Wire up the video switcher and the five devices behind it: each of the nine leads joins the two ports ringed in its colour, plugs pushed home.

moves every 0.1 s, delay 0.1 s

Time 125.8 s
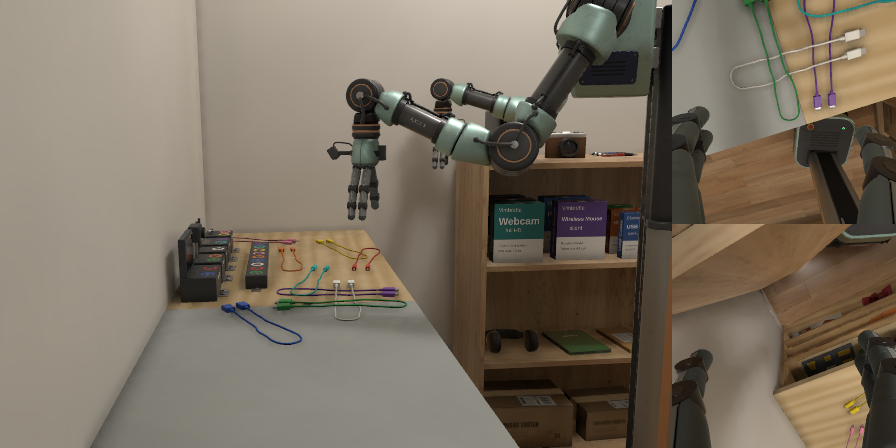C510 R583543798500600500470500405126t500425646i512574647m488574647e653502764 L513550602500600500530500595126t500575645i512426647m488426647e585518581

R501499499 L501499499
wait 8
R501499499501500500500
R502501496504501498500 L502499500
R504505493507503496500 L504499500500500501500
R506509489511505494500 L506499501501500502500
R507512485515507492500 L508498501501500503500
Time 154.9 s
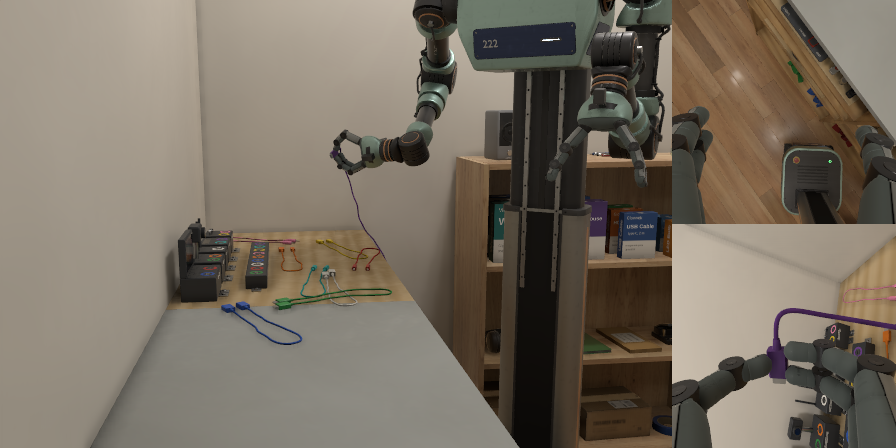C510 R497529716413509549525593527010t500481631i512508632m488508632e572476745 L610527540477591466417500555126t500575645i512426647m488426647e660515618

hold
hold
hold
hold
R494498500502500500500
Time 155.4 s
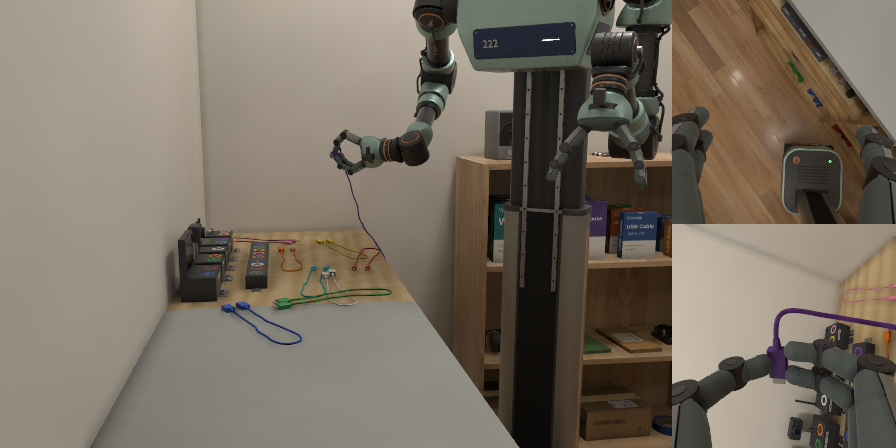C510 R497529716413509549525593527010t500481631i512508632m488508632e572476745 L610527540477591466417500555126t500575645i512426647m488426647e660515618

R488496501504499501500
R480495501506499502500
R474493502507498502500
R466491502510498502500
R461491503512498502500
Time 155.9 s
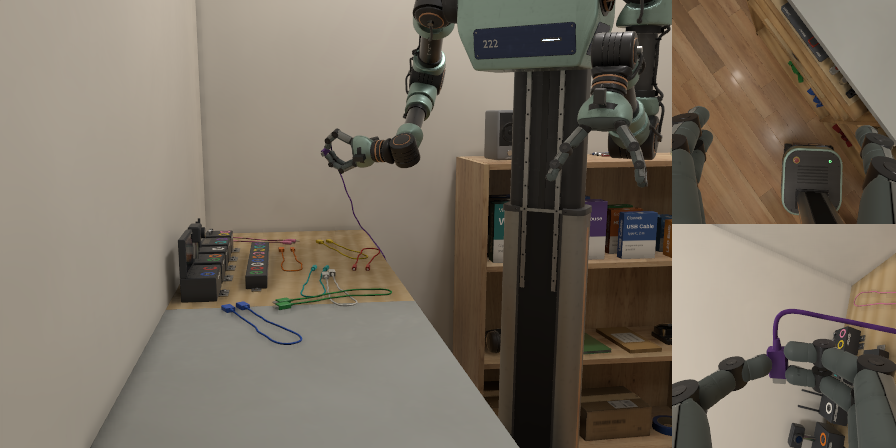C510 R487527717412502547522591537010t500481631i512508632m488508632e556475747 L610527540478591466417500555126t500575645i512426647m488426647e660515618

R460491503513499502500
R459490503513499502500
R460490503513499501500
R460491503513499500500
R460492503513500499500
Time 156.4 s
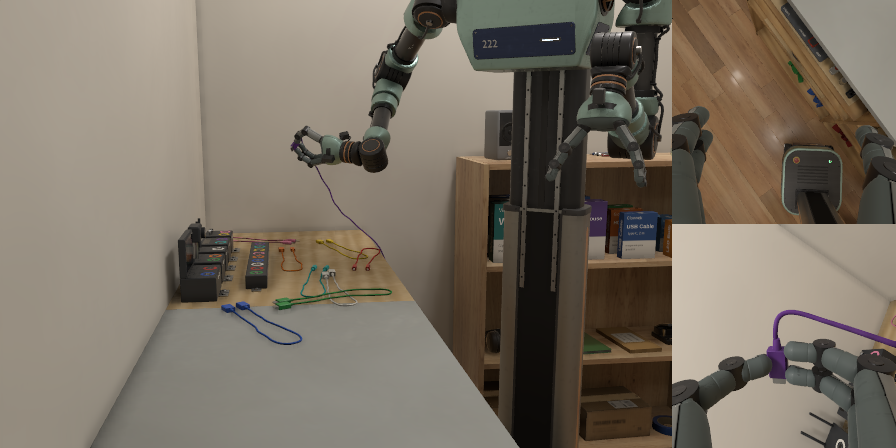C510 R466522718411489544518580557010t500481631i512508632m488508632e534471744 L610527540478591466417500555126t500575645i512426647m488426647e660515618

R459492503513500499500
R461492502512500499500
R461493503511500498500
R461493503510500497500
R460493503510500497500
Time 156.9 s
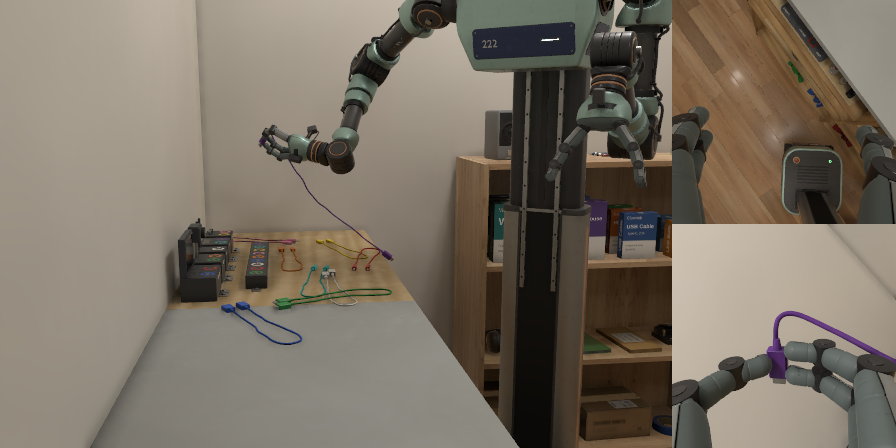C510 R443518720410481540520565574010t500481631i512508632m488508632e520467739 L610527540478591466417500555126t500575645i512426647m488426647e660515618

R460494503510500497500
R461495503508500497500
R466495502506500497500
R473495502505500498500t500523482i500481486m500482488
R481496502504499498500
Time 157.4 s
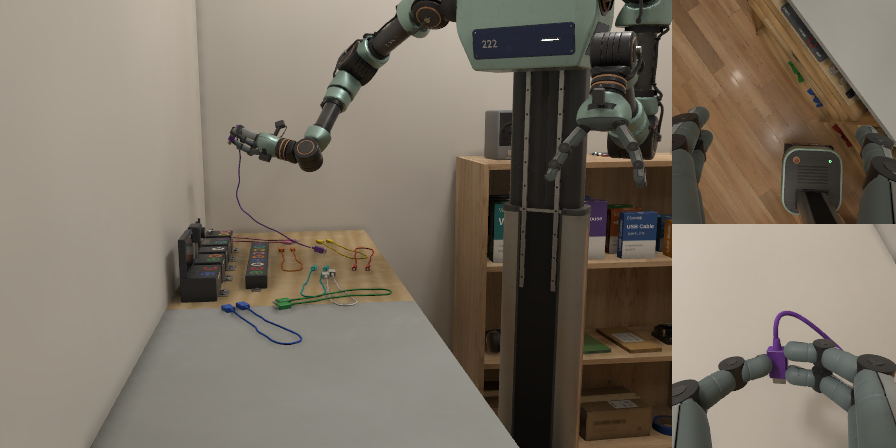C510 R423516721410480538523552582010t500481631i512508632m488508632e513467734 L610527540478591466417500555126t500575645i512426647m488426647e660515618

R488497502
R494497501501500499500
R499498500
hold
hold
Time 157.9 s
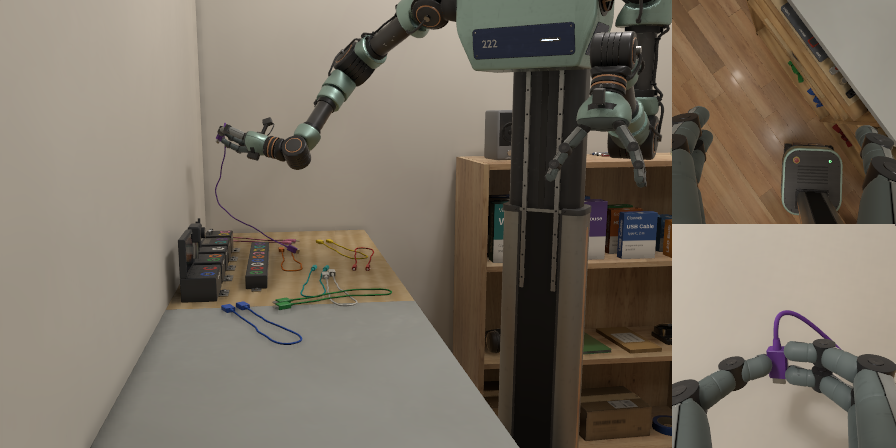C510 R418515722409481537524549584010t500481631i512508631m488508632e512467733 L610527540478591466417500555126t500575645i512426647m488426647e660515617

hold
hold
R503498500
hold
hold
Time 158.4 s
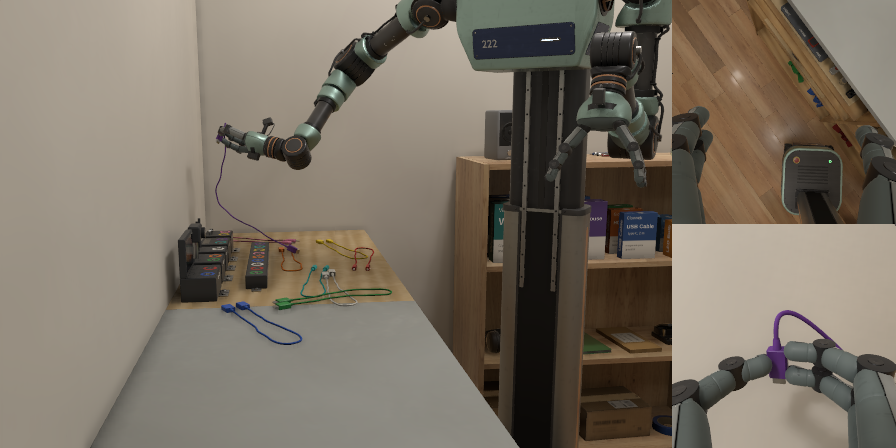C510 R418515722409481537524549584010t500481631i512508631m488508632e512467734 L610527540478591466417500555126t500575645i512426647m488426647e660515618

hold
R507501500502499499500
R513505501504498498500
R519511502507498497500
R523516503510497495500
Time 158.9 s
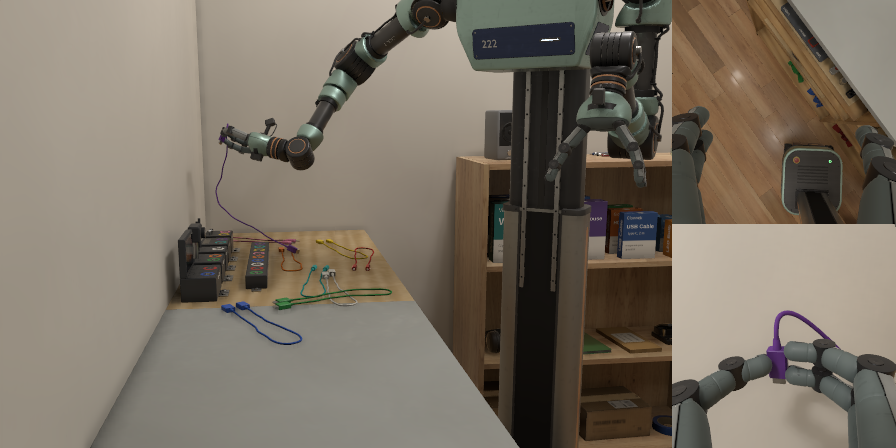C510 R421517722408481534523545586010t500481631i512508631m488508632e514468735 L610527540478591466417500555126t500575645i512426647m488426647e660515618

R528521504513496493500
R531525504514495491500
R528524503511495491500
R522520502508496493500
R516515502505497495500
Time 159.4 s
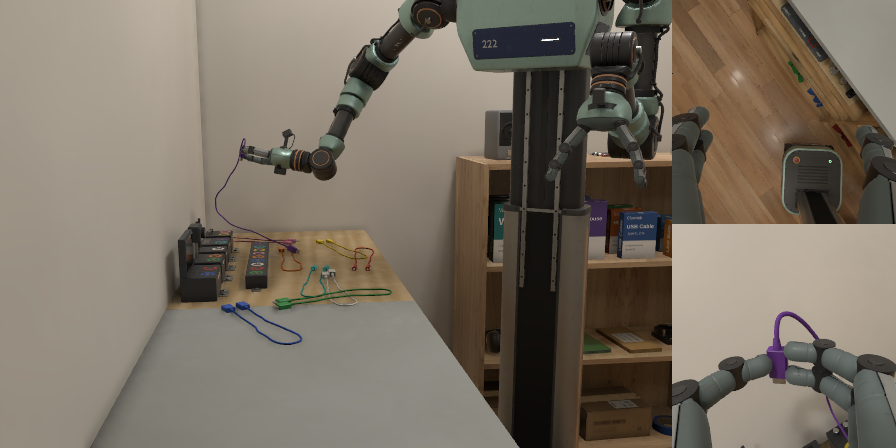C510 R434529723404488524521523595010t500481631i512508631m488508632e525471740 L610527540478591466417500555126t500575645i512426647m488426647e660515618

R511510501503499496500
hold
hold
hold
hold
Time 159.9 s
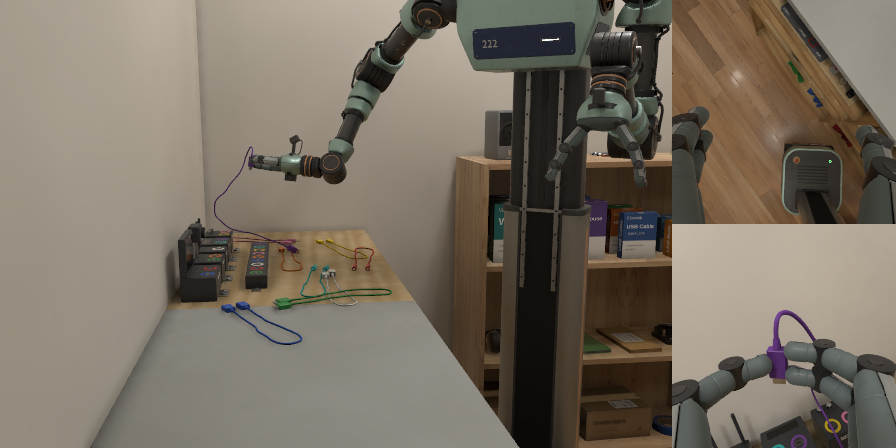C510 R438533723403492522520518596010t500481631i512508631m488508632e527472741 L610527540478591466417500555126t500575645i512426647m488426647e660515618

hold
R502499500 L502500500
R502502500 L502503499
R501508500e501510500 L502509499e501509499
R501515500e499516500 L502516500e499517499
R501520500e500521500 L501521500e499522500
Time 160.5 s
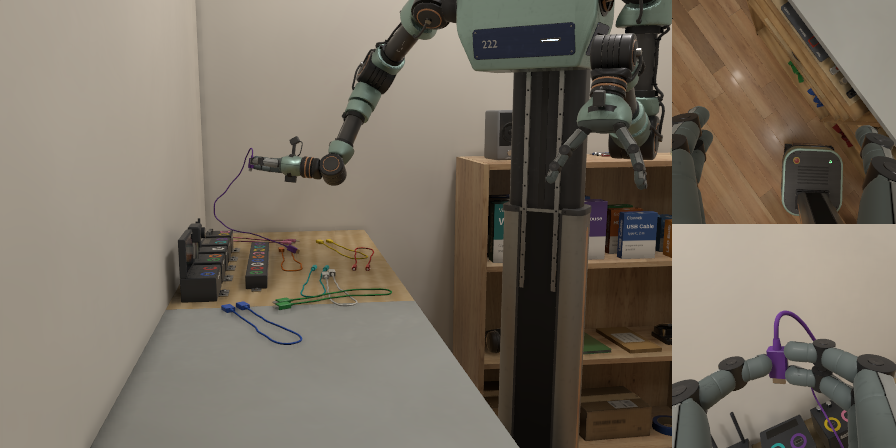C510 R438536724403491522520518596010t500481631i512508631m488508632e527476740 L610530540478591466417500555126t500575645i512426647m488426647e660518618

R501524499e504526499 L500524500e501521502
R501525499e504527498 L501525500e502521503
R502522500e502523500 L502523500e501521501
R502520500e500521500 L502521500e500521500
R501519500e500520500 L501520500e500521500
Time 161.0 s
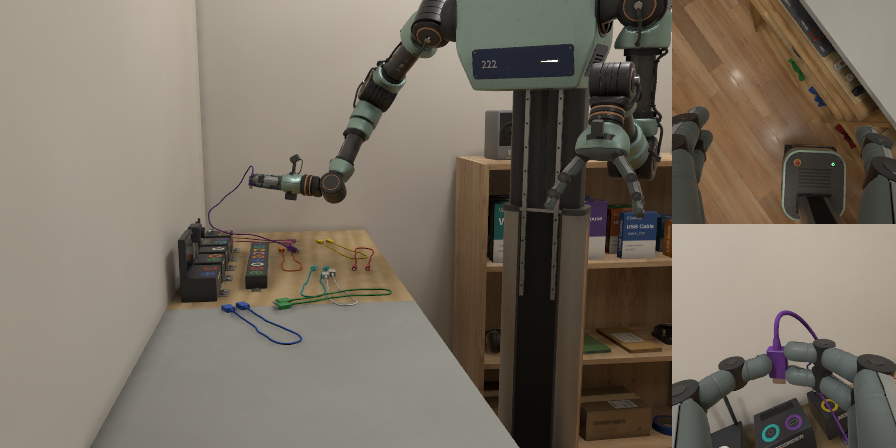C510 R438549724403491522520518596010t500481631i512508631m488508632e529489740 L610543540478591466417500555126t500575645i512426647m488426647e661529618

R501519500e500521500 L501521500e500521500
R501520500e500521500 L501521500e500521500
R501518500e499519501 L501519500e500521499
R501519500e499520500 L502520500e500521499
R501520500e500521500 L501521499e500521500
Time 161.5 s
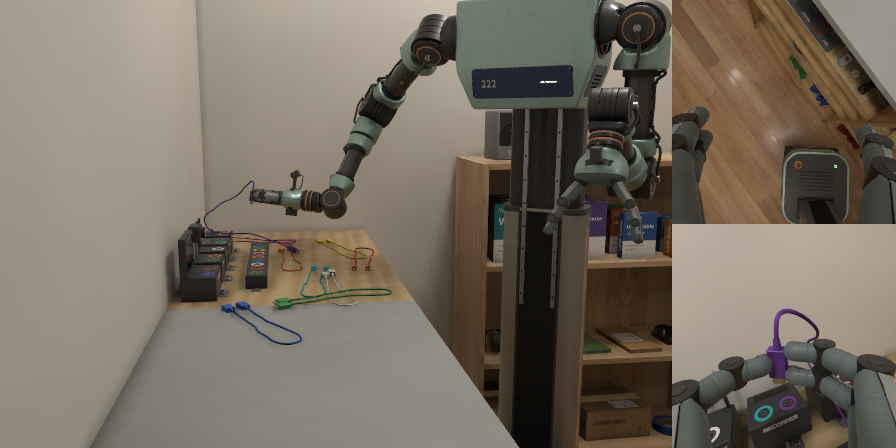C510 R438560724403491522520518596010t500481631i512508631m488508632e528500740 L610554540478591466417500555126t500575645i512426647m488426647e661541618

R501520500e500521500 L501520500e500521500
R501520499e500521500 L501520500e500522500
R501518499e499519501 L501519500e499522499
R501514500e496514502 L501516500e498521497
R501508500e495507503 L501509500e498516497
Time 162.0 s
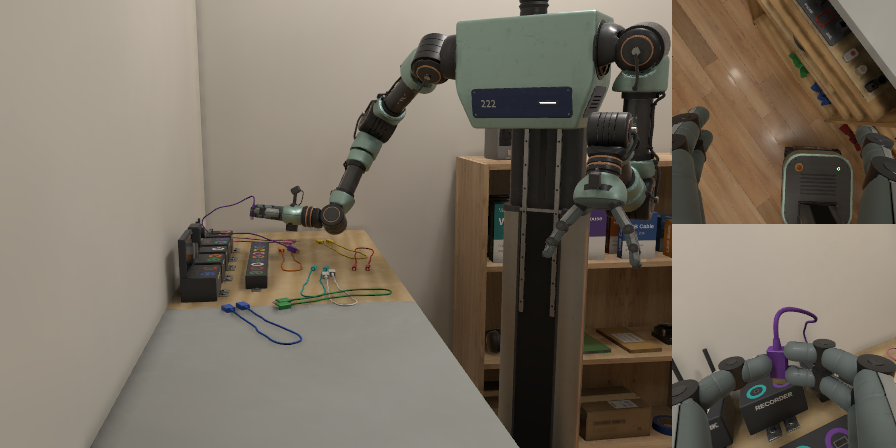C510 R438571723403491522520518596010t500481631i512508631m488508632e528510740 L610564540478591466417500555126t500575645i512426647m488426647e660552618

hold
hold
hold
hold
hold
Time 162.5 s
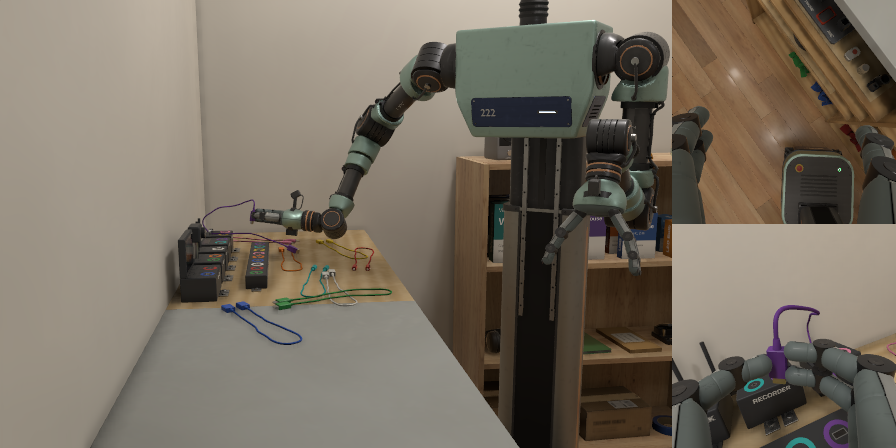C510 R438572723403492522520518596010t500481631i512508631m488508632e527511741 L610566540478591466417500555126t500575645i512426647m488426647e660553618

hold
R491498502503497500500
R480498504506493499500
R468500505510488496500
R461504505513485493500
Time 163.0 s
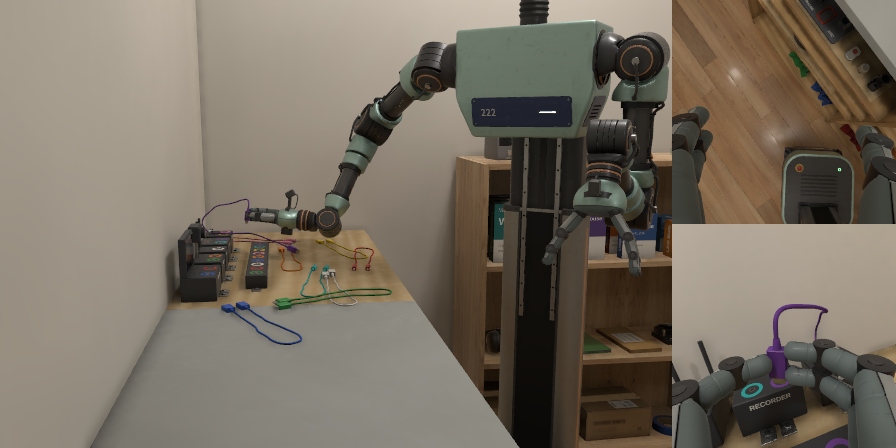C510 R430572725401492512511510599010t500481631i512508631m488508632e524509740 L610566540478591466417500555126t500575645i512426647m488426647e660553618

R462508503514485491500
R467511502514486489500
R478512502511490490500 L502500499
R486510501507494492500
R495505500
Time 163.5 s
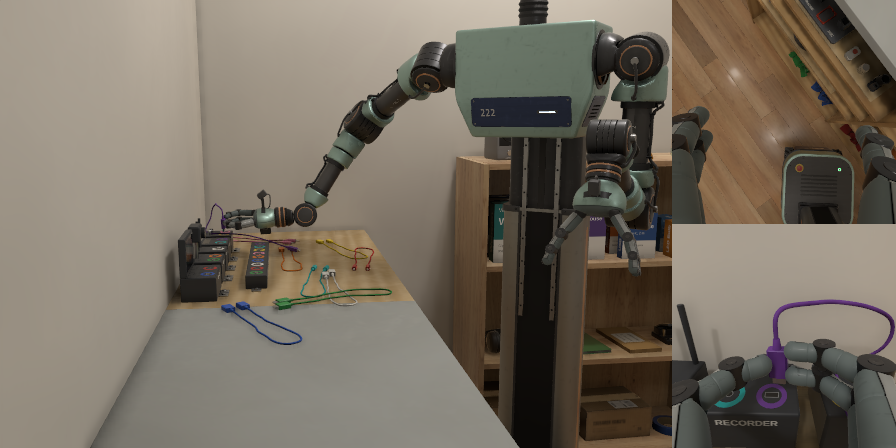C510 R415578725401508491490489599010t500481631i512508631m488508632e518508737 L610566540478591466417500555126t500575645i512426647m488426647e660554617

R499501500501499498500
hold
Rt500523483i500481485
hold
R501500499498498501500
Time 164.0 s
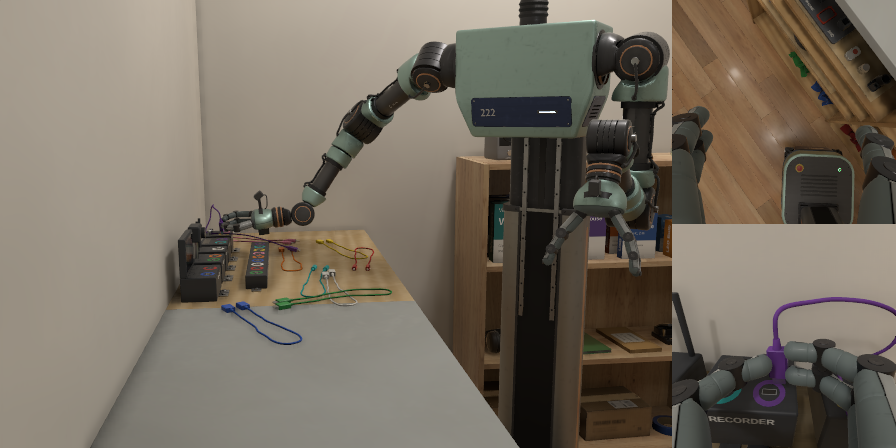C510 R414579725401510490489488599010t500481631i512508631m488508632e518508737 L610566540478591466417500555126t500575645i512426647m488426647e660554617

R501502498495495501500
R501503498494493500500
R501503498495493500500
R502504499495494500500
R502504498495494500500
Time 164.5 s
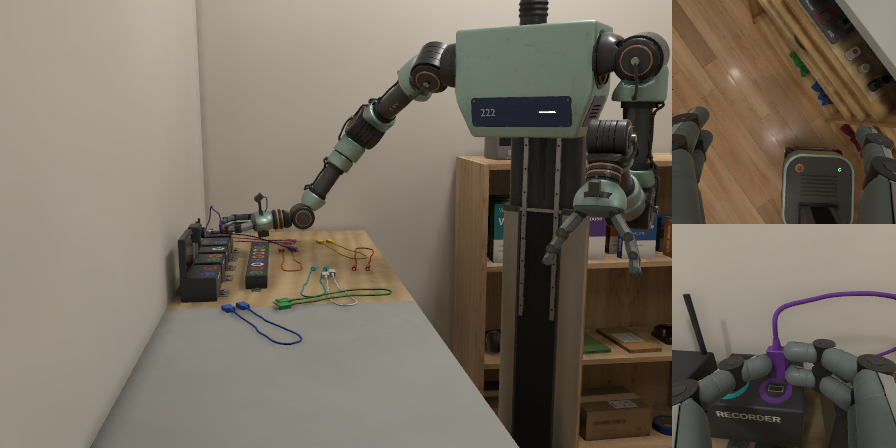C510 R414581724403508479479497598010t500481631i512508631m488508632e520513735 L610566540478591466417500555126t500575645i512426647m488426647e660554617

R502503499496496500500
R502503499
R500502499
R499502500
R500502500
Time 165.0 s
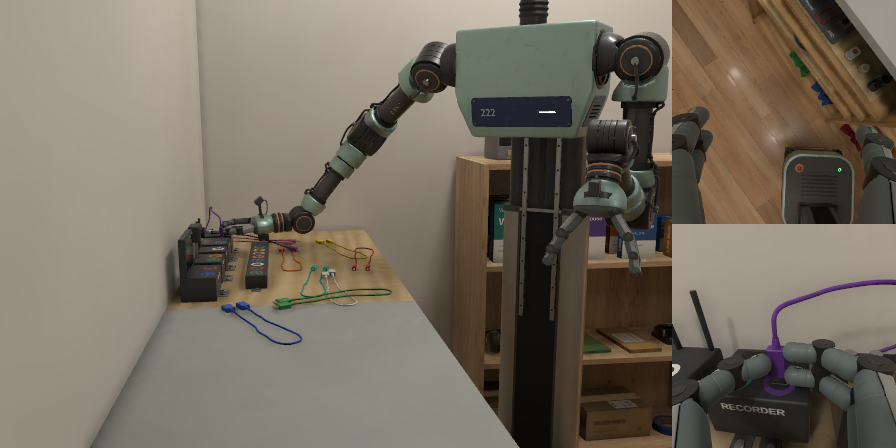C510 R414583724403507475475500597010t500481632i512507630m488507631e520517733 L610566540478591466417500555126t500575645i512426647m488426647e660553617

R501503500
R500503500t500524481i500483488
hold
hold
hold
